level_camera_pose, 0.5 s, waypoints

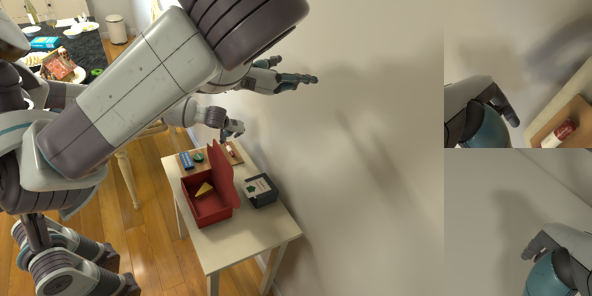R 207 357 694, 85 3 53, 53 0 -85, 83, tips 21 -14 152, 22 125 154, 8 55 93. L 67 907 1039, -18 90 40, -91 0 -41, 24, tips 21 -27 153, 22 -89 155, 9 -54 92. Camera 1015, 2 69 73, 100 -3 0
R552589424585503553553500415083t500500500i500500500m500500500 L517727510482590540409500459024t500500500i500500500m500500500

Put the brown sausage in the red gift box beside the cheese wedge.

Ri500504498 L516746508484590539407500462024
